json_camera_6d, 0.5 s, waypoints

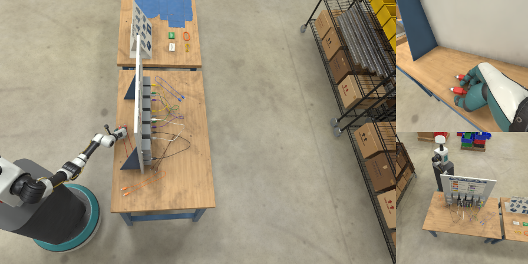R -595 -26 2139, -33 -27 90, 93 -27 26, 15, tips 14 25 124, 15 69 126, 6 43 74, -10 41 66, -21 40 59. Base. Camera 1968, 12 -45 -88
{"arm": {"position": [-0.595, -0.026, 2.139], "rotation": [-0.169, -0.925, -0.339, 0.928, -0.265, 0.260], "gripper": 0.015, "thumb": [0.014, 0.025, 0.124], "index": [0.015, 0.069, 0.126], "middle": [0.006, 0.043, 0.074], "ring": [-0.010, 0.041, 0.066], "little": [-0.021, 0.040, 0.059]}, "base": [0.000, 0.000, 0.000]}

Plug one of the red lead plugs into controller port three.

{"arm": {"position": [-0.595, -0.026, 2.139], "rotation": [-0.169, -0.926, -0.339, 0.928, -0.265, 0.260], "gripper": 0.003, "thumb": [0.015, 0.032, 0.124], "index": [0.016, 0.056, 0.126], "middle": [0.006, 0.043, 0.074], "ring": [-0.010, 0.041, 0.066], "little": [-0.021, 0.040, 0.059]}, "base": [0.000, 0.000, 0.001]}
